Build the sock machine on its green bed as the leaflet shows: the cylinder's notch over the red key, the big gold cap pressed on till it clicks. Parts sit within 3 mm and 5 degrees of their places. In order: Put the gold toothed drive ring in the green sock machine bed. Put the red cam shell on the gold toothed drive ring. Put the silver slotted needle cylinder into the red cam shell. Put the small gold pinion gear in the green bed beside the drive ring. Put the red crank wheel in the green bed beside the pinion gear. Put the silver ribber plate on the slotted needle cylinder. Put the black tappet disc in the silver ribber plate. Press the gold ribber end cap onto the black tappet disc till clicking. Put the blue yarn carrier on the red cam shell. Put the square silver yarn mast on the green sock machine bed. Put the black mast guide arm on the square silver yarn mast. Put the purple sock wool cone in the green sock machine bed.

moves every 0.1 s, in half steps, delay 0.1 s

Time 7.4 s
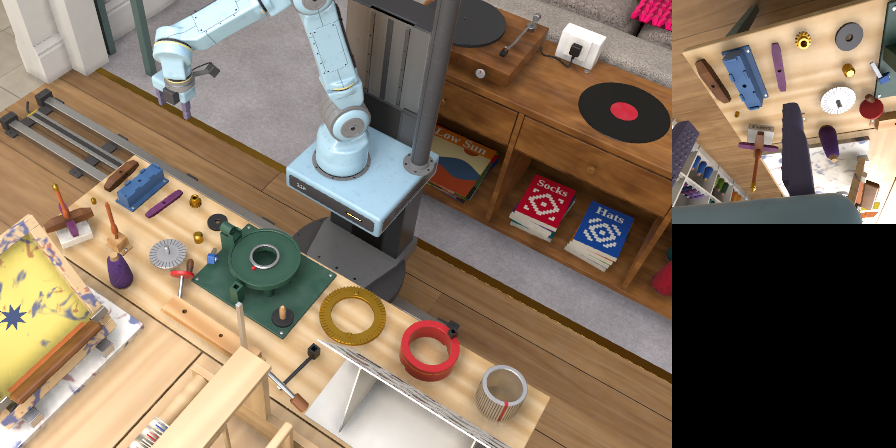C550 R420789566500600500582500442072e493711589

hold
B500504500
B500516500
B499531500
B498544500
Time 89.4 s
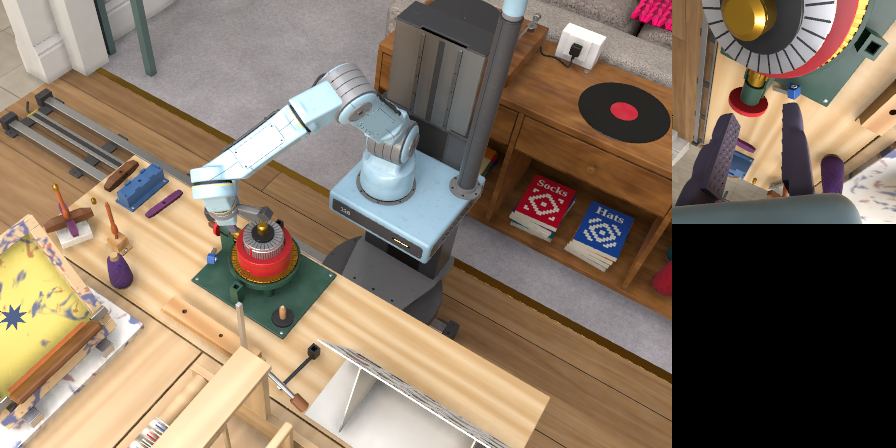C550 R454810496512597523510522403036e515730522

R476532497517438480500
R476536497517438478500e469544465
R476538497517438476500
R476542499519440473500
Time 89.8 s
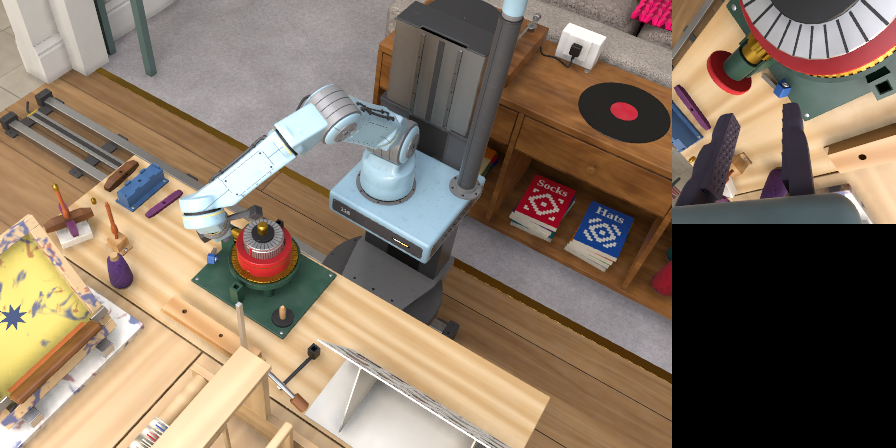C550 R449818495511591540556527422036e507738516

R476546501519442471500
R478550501517444468500
R478556505517446464500
R480564507517448464500
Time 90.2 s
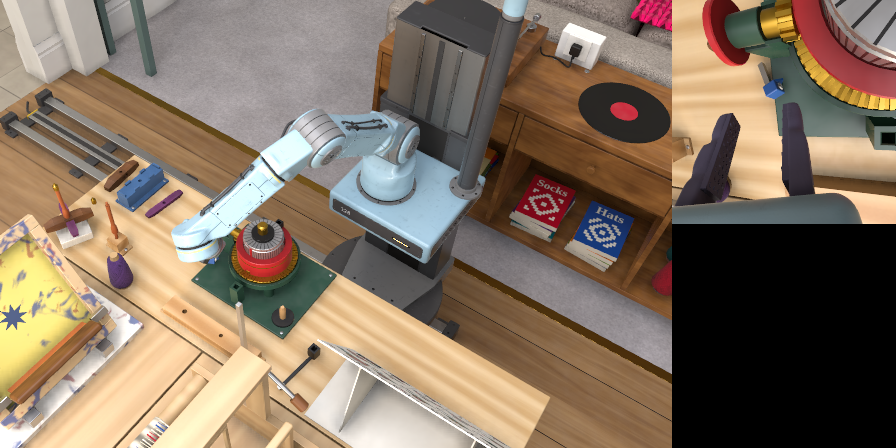C550 R444828495510582557589519458036e500750510

R484562508515456468500
R490552508511468476500
R494530506506484486500
hold
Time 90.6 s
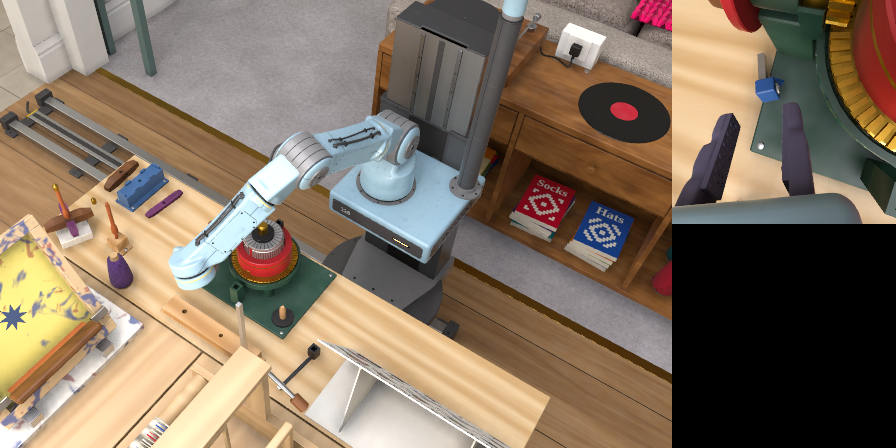C550 R441840497509573567599501486036e493761505

hold
hold
R498520508
R496538516
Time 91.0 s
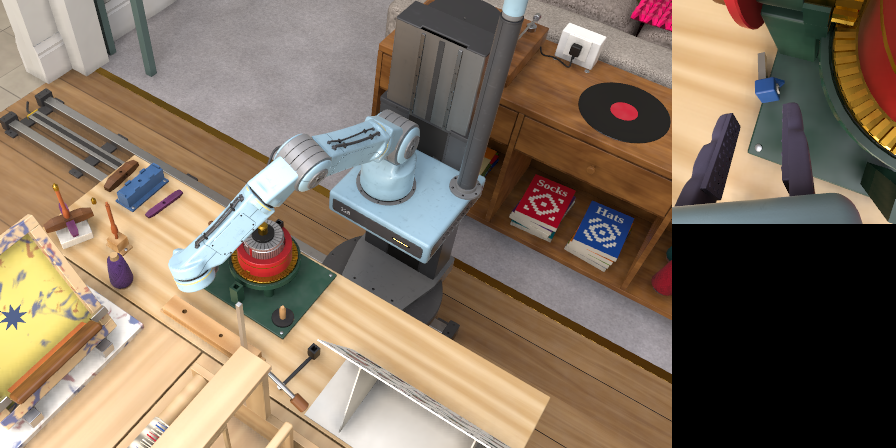C550 R441841497509573568599501487036e493763505

R495542520
R497534522
R497526522
R497520518
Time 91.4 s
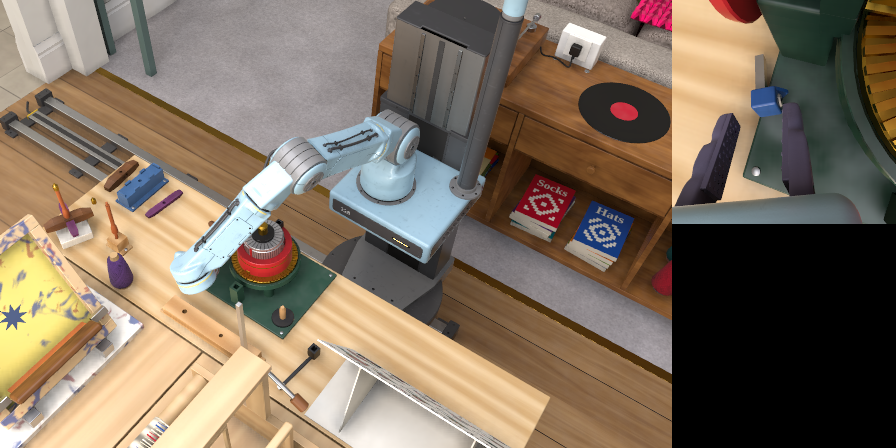C550 R440849502509573568599500487036e490765505

R498510510
hold
hold
R500500500500500500464
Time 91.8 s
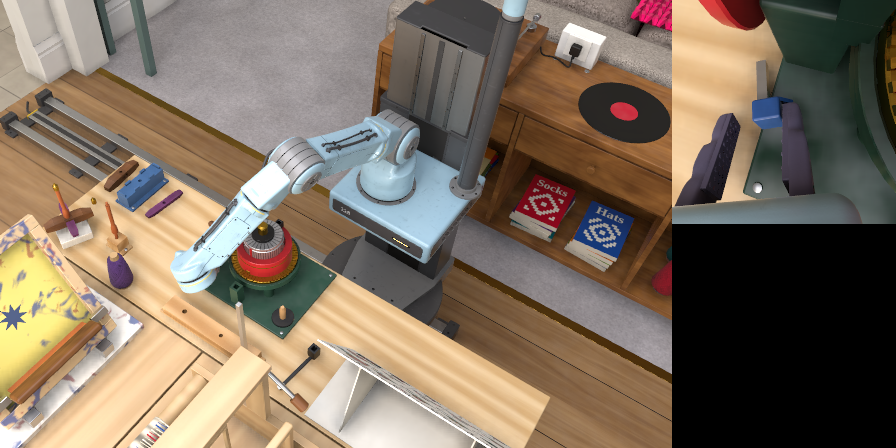C550 R439851503509573568599501487036e489766505

hold
hold
hold
hold
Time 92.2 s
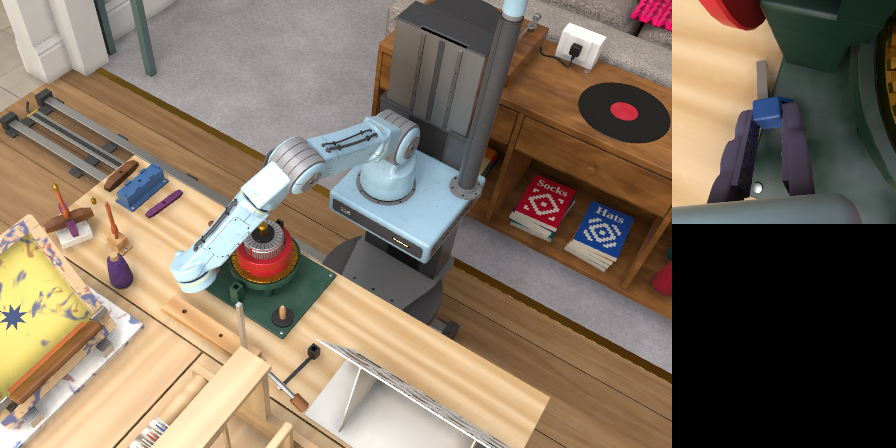C550 R439851503509573568599501487019e489766505

hold
hold
hold
R500482500
R496466502
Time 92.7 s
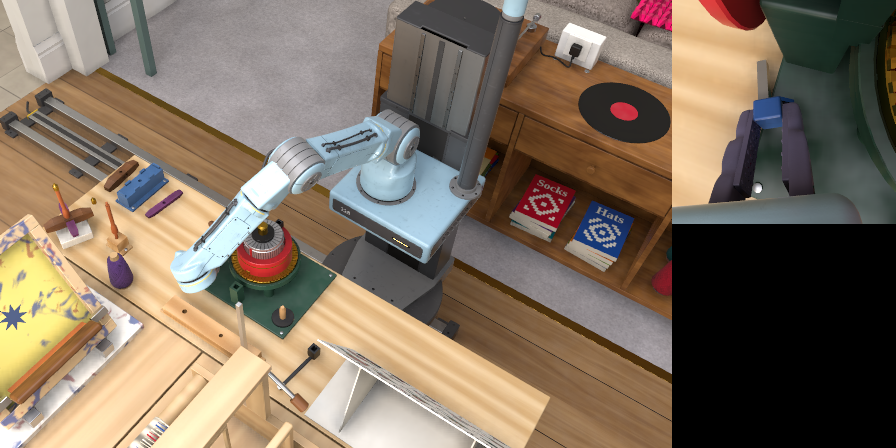C550 R439851503509573568599501487019e489766505

R475460517508498498500
R451468533518494499500
R435496544524492497500
R433524546526492497500
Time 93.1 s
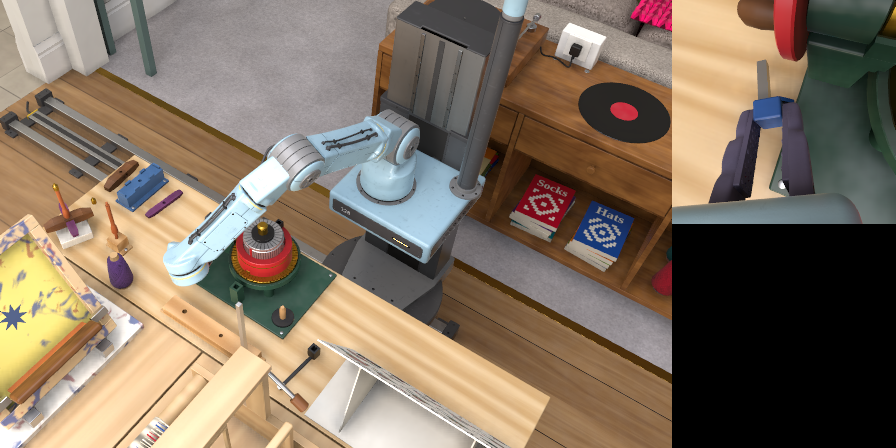C550 R434844507508569572599501489019e488765506

R449540535520494499500
R473538517510498500500
R492528506
R498522502
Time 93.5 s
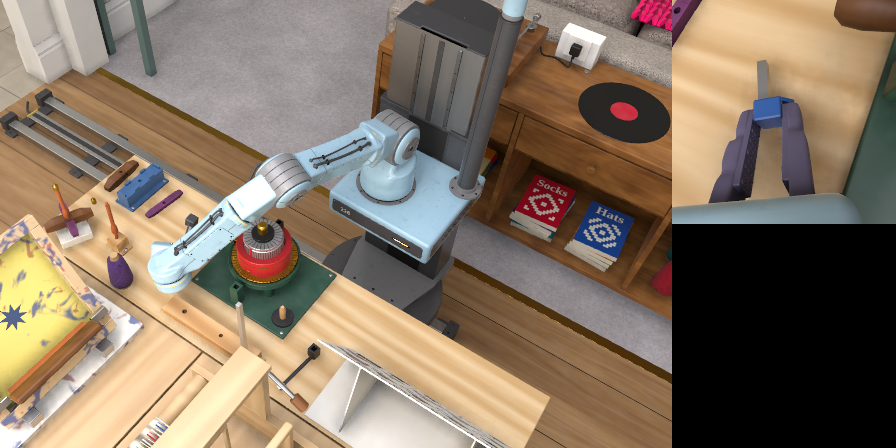C550 R423850514506558581600500492019e482779505

R500512500500498500500
hold
R500500498500500500500
hold
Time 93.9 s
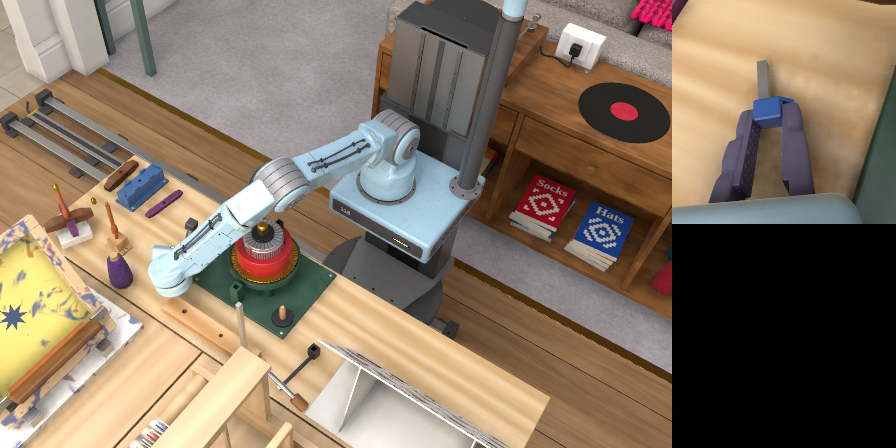C550 R423853514505558581600501493019e481781505

R500500500500500500517
hold
hold
hold
R502498498
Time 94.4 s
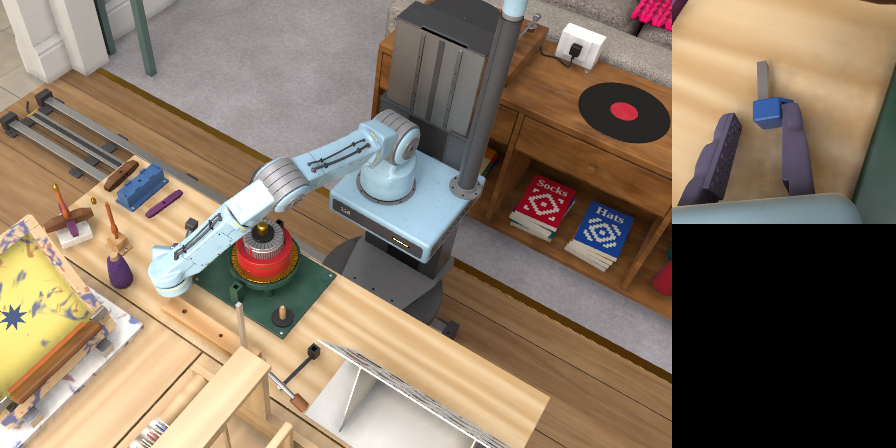C550 R423853514505558581600501493036e481781505

R504494492
R508490486
R506492488
hold
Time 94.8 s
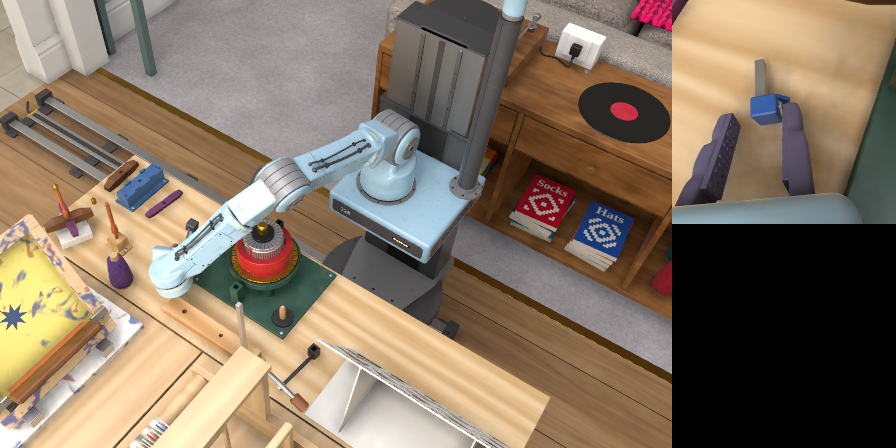C550 R424852513505558581600501493036e482780504

hold
hold
R496506508500502500500
R492512514502502500464
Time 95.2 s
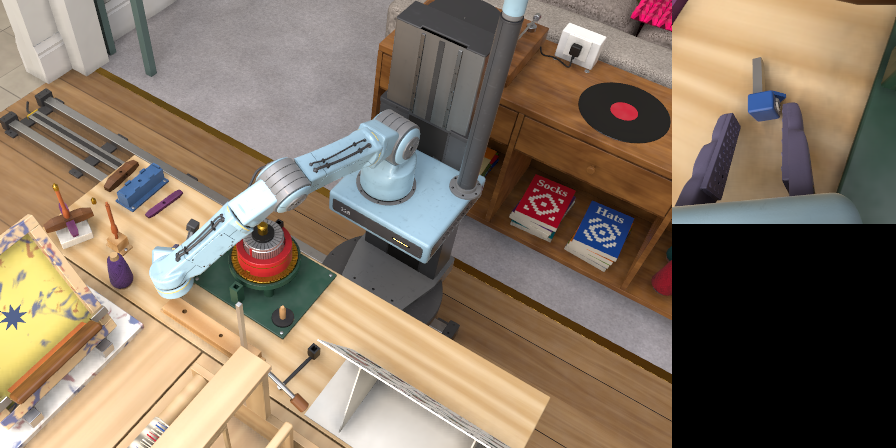C550 R424852512505558581600501493036e482780504

R492510512
hold
hold
hold
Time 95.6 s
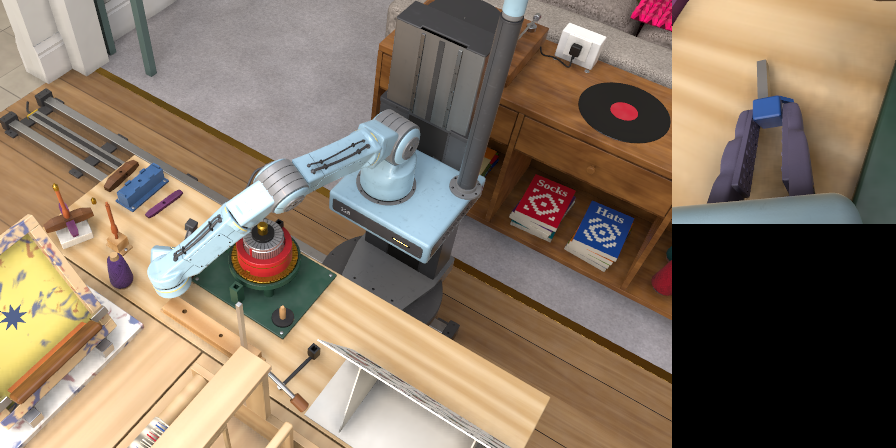C550 R423853514506557582600501492019e481782505

hold
hold
hold
R500480500
R500458500498502502500
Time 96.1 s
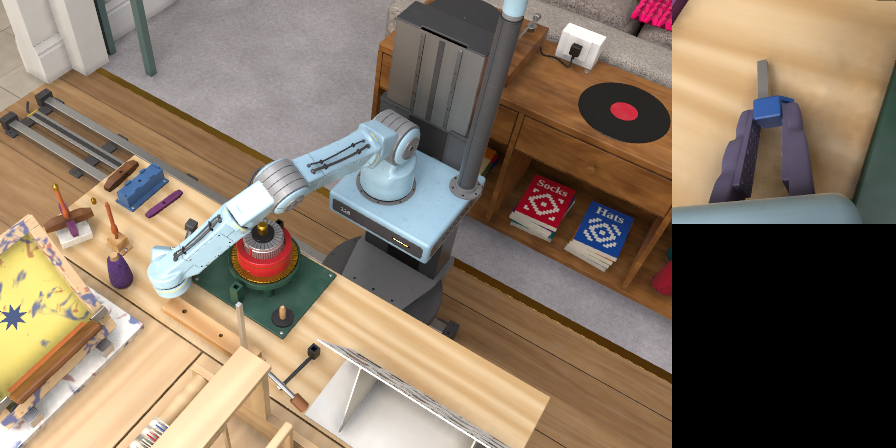C550 R423853514506557582600501492019e481782505

R504434498498504508500
R508416498496508516500
R514398496493512526500
R520386499491518534500
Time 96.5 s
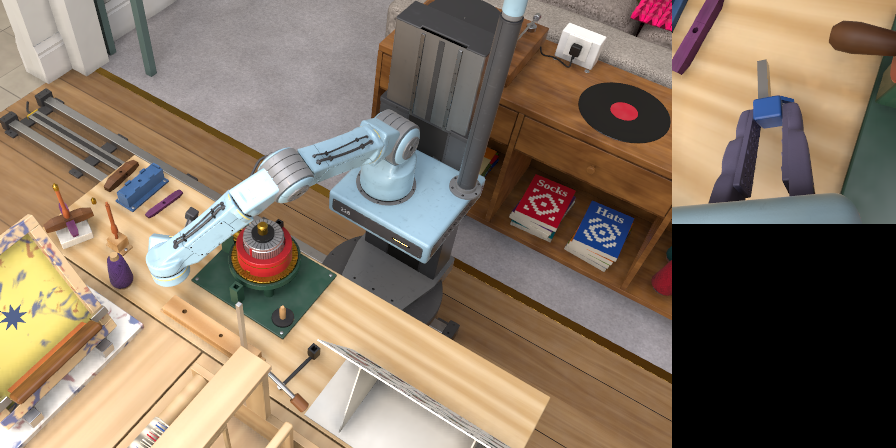C550 R424840514505559581599507489019e485772506

R530388497487524542500
R540394495485528548500
R550412493483532550500
R554430494481534549500
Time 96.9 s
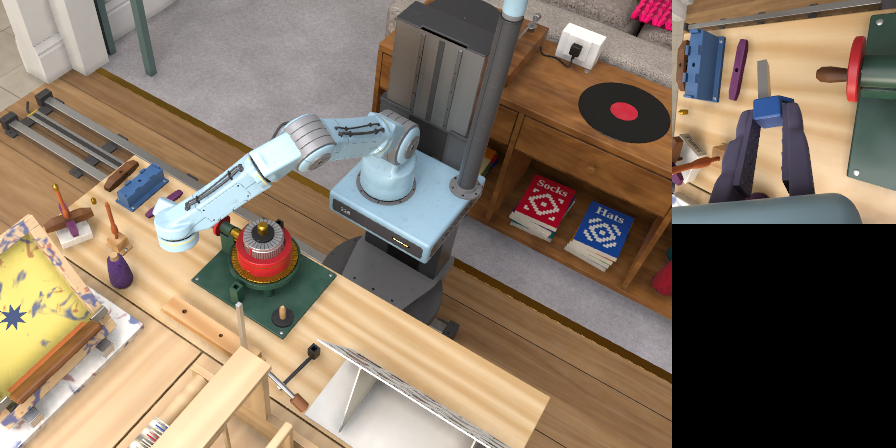C550 R430816513499567574589534471019e497751511

R556446494479534549500
R558456494479536549500
R560466492477540547500
R560476494475542545500
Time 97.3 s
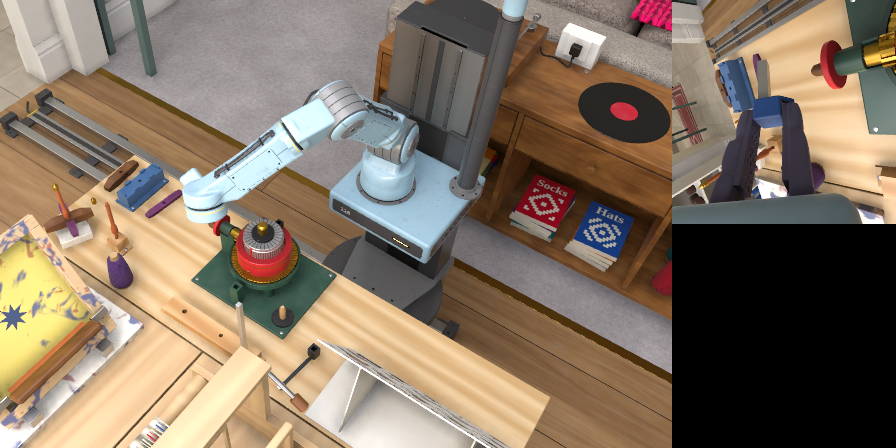C550 R442804512489576564561556443019e513734517

R562484492473542543500
R562490492471542541500
R560496492469544539500
R558500492469544537500
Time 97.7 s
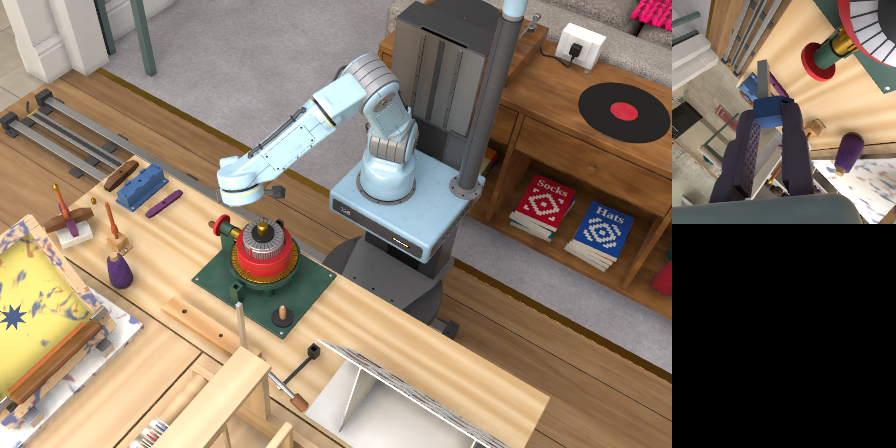C550 R456800510481584551520554419019e527724525

R558504492467546537500
R556510494465546535500
R550516493465546531500
R546520493465546527500
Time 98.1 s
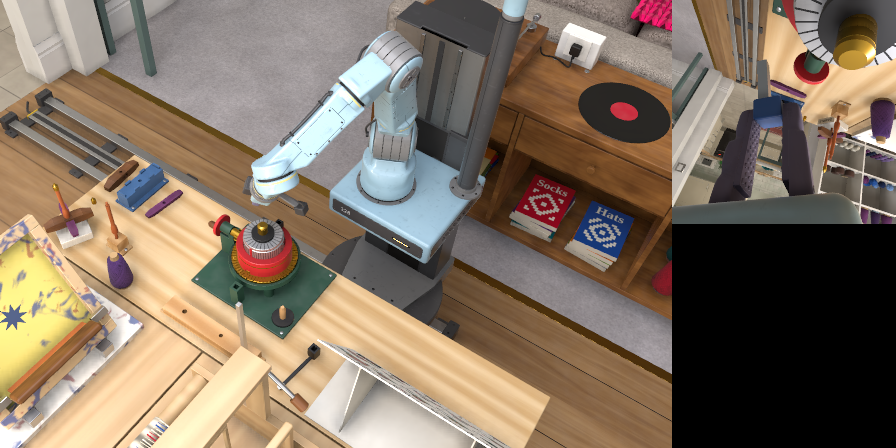C550 R468801509472589537479532408019e538717535

R534520495467542523500
R524520495471536519500
R512512496482522511500
hold
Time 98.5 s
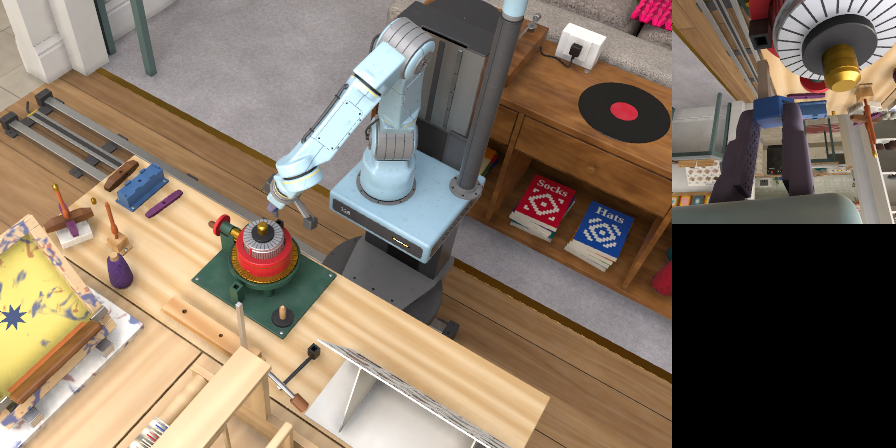C550 R476805508466591525447503415019e544714540

hold
R500500500
R500502500
R502508502
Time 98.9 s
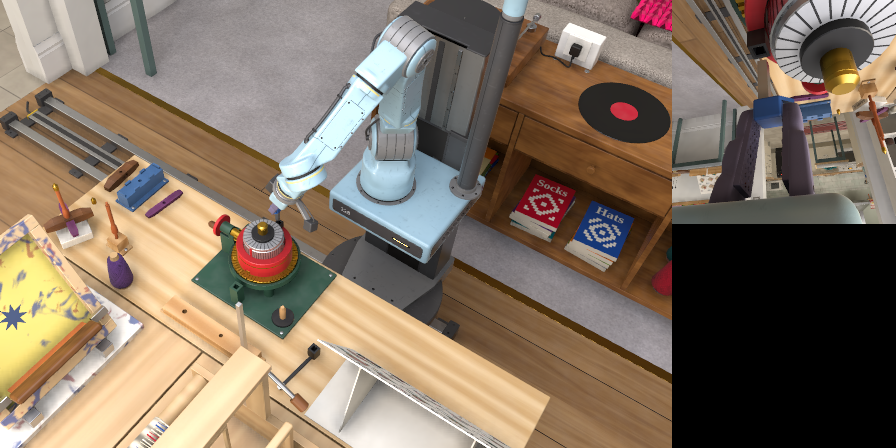C550 R476806508465591523445500417019e544714541

R506516504500502500500
R504518502
R502518500
R500518500
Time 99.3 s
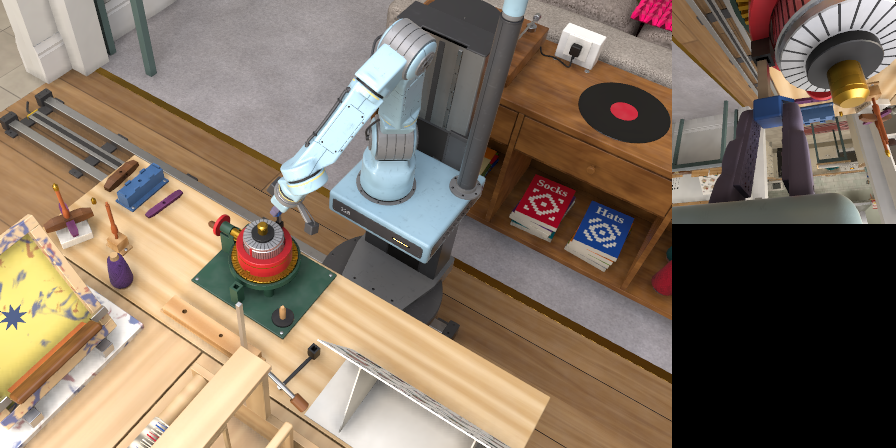C550 R477809508466591523444500417019e544714540

R500516500
R500514500
R500512500
R500508502
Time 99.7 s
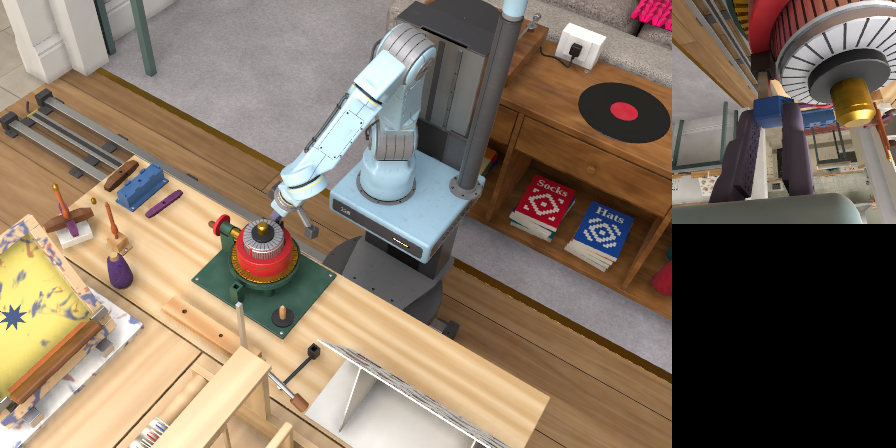C550 R477812508466591523444500417019e544715537

hold
R500500500
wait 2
R502500496
R502500494
hold
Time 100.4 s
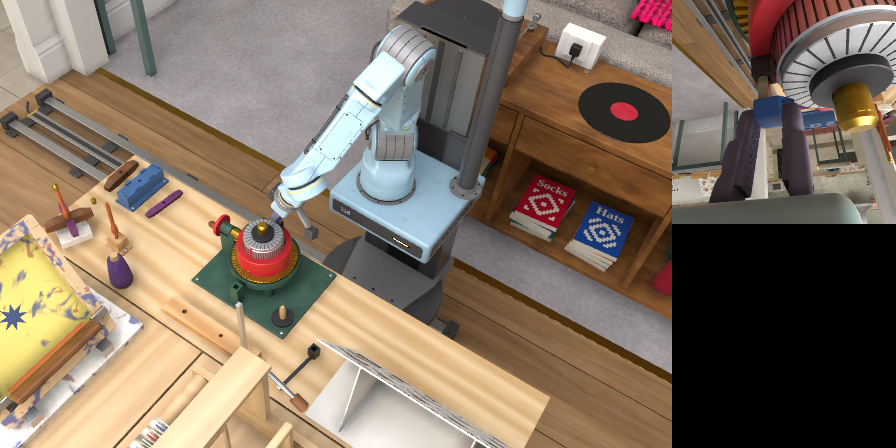C550 R477813508466591524444500417019e544716536

hold
hold
R500500498498500500513
hold
hold
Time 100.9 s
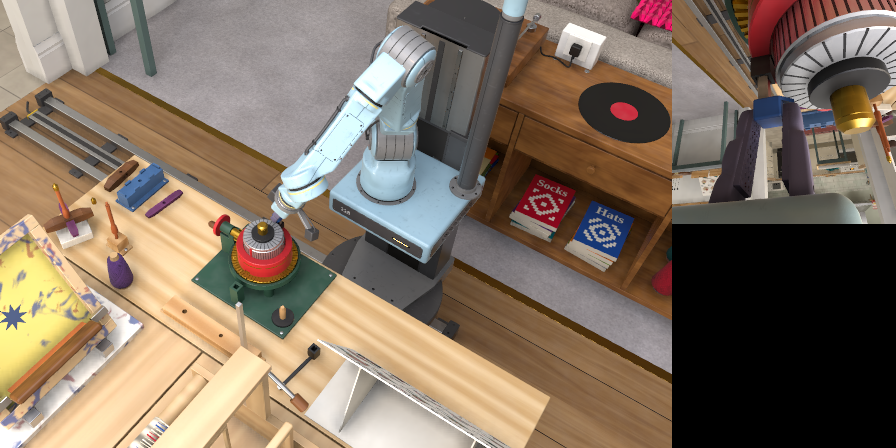C550 R477813507466591523444500417024e544716536

hold
R502494498
R504484492
R506472486
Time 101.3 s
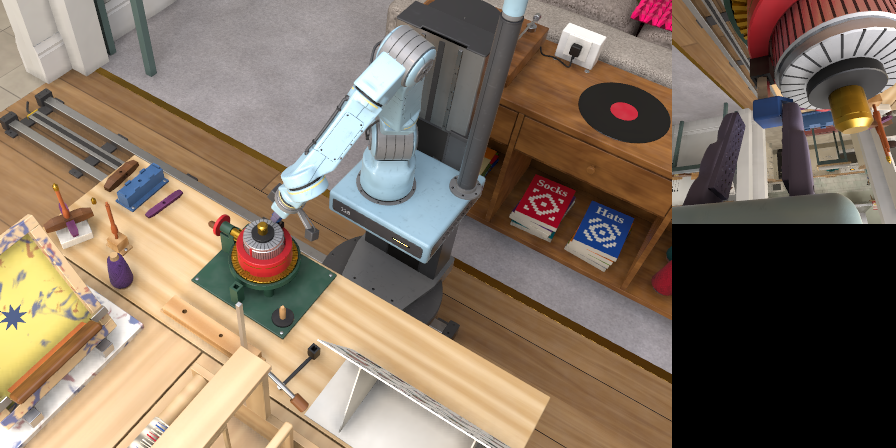C550 R478812507466591523444500417032e544715537

R510466486
R510470490
hold
hold
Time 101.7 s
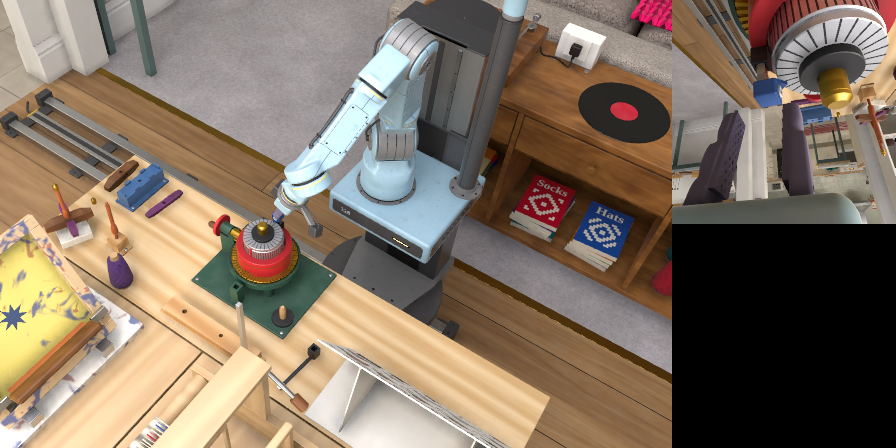C550 R479806505466591523444500417032e545714540

hold
R500500500
R498492490498500498500
R495478474496500492500
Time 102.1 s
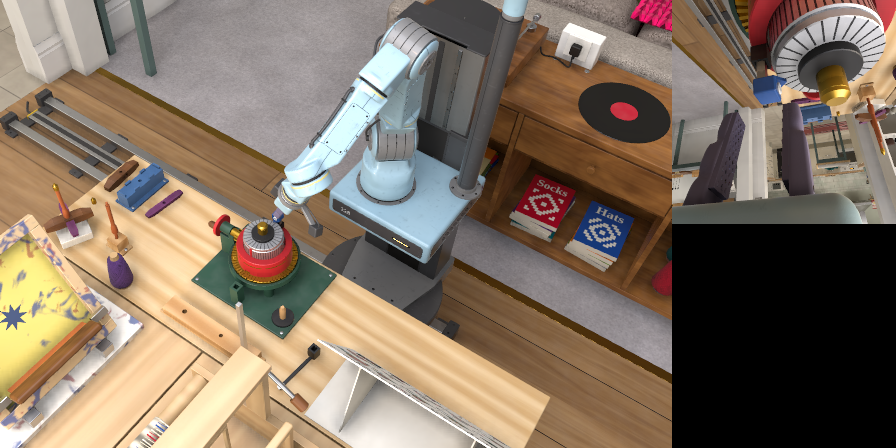C550 R479806504466591523444500417032e545714540

R490466448490500486500
R480458419487500480500
R475460401483500475500
R471466391481498473500
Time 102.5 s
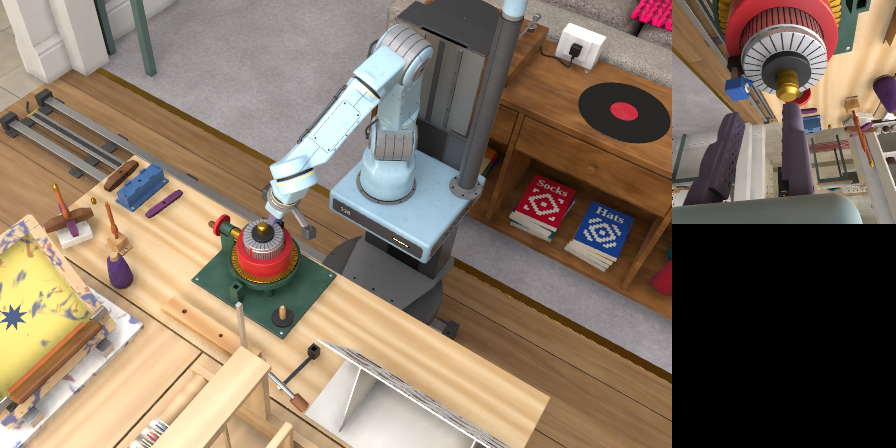C550 R477798491477596516444500417032e542716537

R469474389481498471500
R467480387481498471500
R467486387481500473500
R469490389479500473500
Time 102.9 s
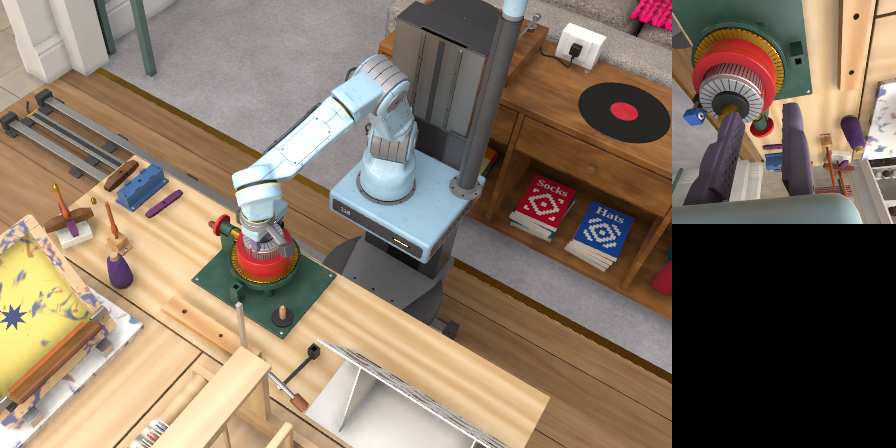C550 R470792467498600503445501417032e530724523

R471498393481498473503
R475506401483498475500
R479510407483500477500
R484512426485500480500
